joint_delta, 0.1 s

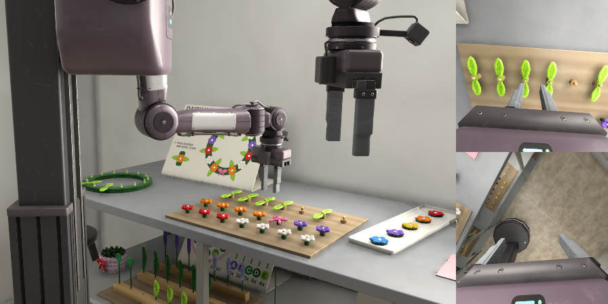R joints -31 120 23 122 -67 16 139, 393 -328 331, 0 0 -100, 0 -100 0, 110. L joints 0 1 25 91 7 -91 14, 414 400 69, 0 1 -100, 72 -69 -1, 32. Torso joints 850. Base. Camera 176 -974 434, 8 98 -18, 100 -8 1

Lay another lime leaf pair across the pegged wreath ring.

R501499500501499500500500 L527507456469518502534500 B500500500
